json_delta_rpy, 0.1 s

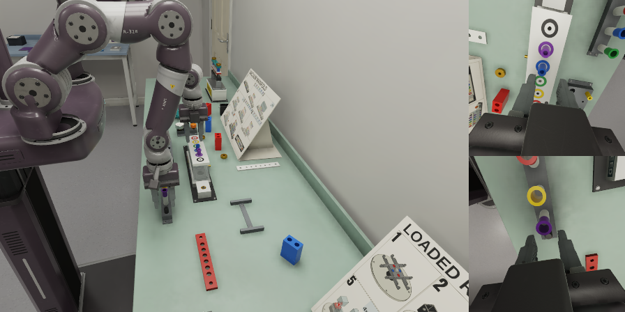R 284 -199 863, 0 0 -100, 99 -10 0, 36. L 427 23 946, 0 0 -100, -99 10 0, 36. Base. Camera 241 -871 1436, 31 79 -53, 94 -34 4

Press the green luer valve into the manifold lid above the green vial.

{"right": {"position": {"x": -0.4, "y": 0.0, "z": 0.1}}, "left": {"position": {"x": -12.0, "y": 16.6, "z": -7.0}}}
